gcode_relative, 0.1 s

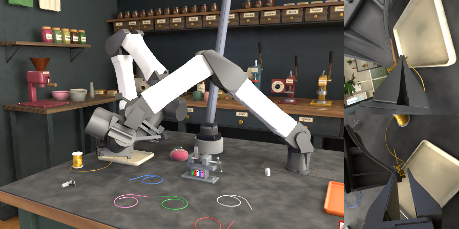R 231 -200 925, 62 -25 -74, -59 -77 -23, 20. L 243 -184 905, -55 -72 -42, 37 24 -90, 1. Camera 975 381 1179, -87 -47 -18, -47 88 0

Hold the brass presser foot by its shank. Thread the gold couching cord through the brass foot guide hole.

T1 G91 G1 X0.9 Y-0.7 Z6.0 A1.4 B0.2 C-0.3 S23.0
T2 G91 G1 X0.0 Y0.0 Z0.0 A0.0 B0.0 C0.0 S0.0
